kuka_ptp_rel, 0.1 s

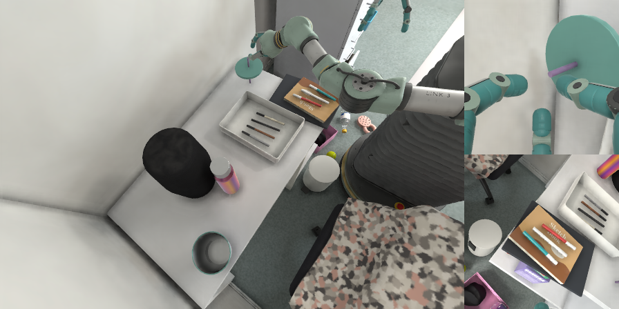R joints 70 35 -50 104 -96 90 -154, 463 -24 983, -13 80 -58, 98 19 4, 142, tips 0 -82 147, 71 41 147, -71 41 147. L joints 83 22 -79 54 -146 61 -126, 823 198 892, 75 -2 -66, -58 -49 -65, 30, tips 0 23 147, 20 -11 147, -20 -11 147. Torso joints 253. Camera 387 789 1541, 34 -24 -91, -80 -59 -14

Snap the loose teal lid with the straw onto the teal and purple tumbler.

L: PTP_REL {A1 -0.51, A2 -0.18, A3 0.27, A4 -0.29, A5 -1.01, A6 -1.46, A7 1.02}
L: GRIP(30.2)
